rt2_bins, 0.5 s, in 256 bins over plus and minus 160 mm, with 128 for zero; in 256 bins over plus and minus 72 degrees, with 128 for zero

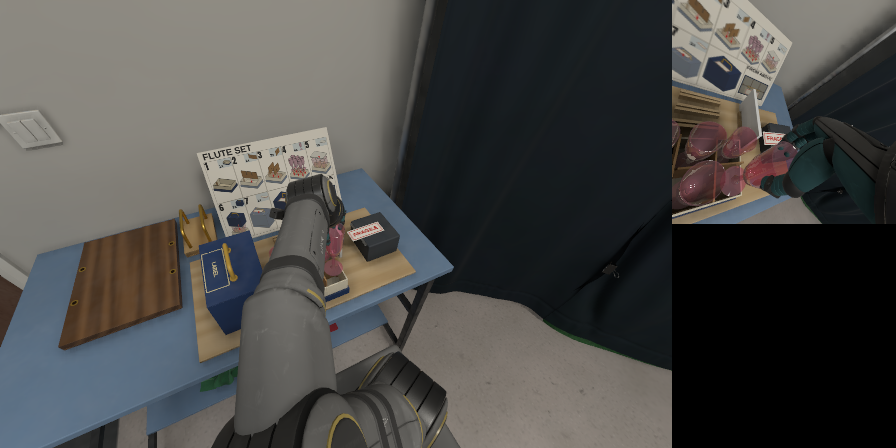R 399 -47 1060, 0 -2 -100, 70 -71 1, 39, tips 13 12 104, 18 64 105, 3 65 106. Base. Camera 13 125 1512, 64 -30 -71, -42 -91 0

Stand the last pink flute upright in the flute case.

0 129 129 116 128 128 128 177 128 128 128 128 128 128 128 128 128 128 128 128
